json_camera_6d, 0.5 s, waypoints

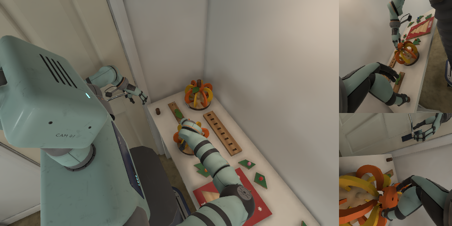R 106 71 909, 49 29 82, -53 -66 54, 34, tips 14 7 104, 13 69 105, 6 38 52. L -159 -57 950, 9 59 80, -99 -3 14, 42, tips 12 -12 104, 20 -66 106, 5 -66 106. Base. Camera 936, -10 -59 -80
{"right": {"position": [0.106, 0.071, 0.909], "rotation": [-0.697, 0.696, 0.170, -0.525, -0.658, 0.539], "gripper": 0.034, "thumb": [0.014, 0.007, 0.104], "index": [0.013, 0.069, 0.105], "middle": [0.006, 0.038, 0.052]}, "left": {"position": [-0.159, -0.057, 0.950], "rotation": [-0.107, 0.806, -0.583, -0.990, -0.031, 0.140], "gripper": 0.042, "thumb": [0.012, -0.012, 0.104], "index": [0.020, -0.066, 0.106], "middle": [0.005, -0.066, 0.106]}, "base": [0.000, 0.000, 0.000]}

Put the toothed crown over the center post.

{"right": {"position": [0.107, 0.077, 0.917], "rotation": [-0.697, 0.696, 0.171, -0.525, -0.658, 0.539], "gripper": 0.019, "thumb": [0.015, 0.030, 0.101], "index": [0.015, 0.047, 0.101], "middle": [0.006, 0.037, 0.053]}, "left": {"position": [-0.159, -0.057, 0.950], "rotation": [-0.107, 0.806, -0.583, -0.990, -0.031, 0.139], "gripper": 0.042, "thumb": [0.013, -0.012, 0.104], "index": [0.020, -0.067, 0.105], "middle": [0.005, -0.066, 0.106]}, "base": [0.000, 0.000, 0.000]}
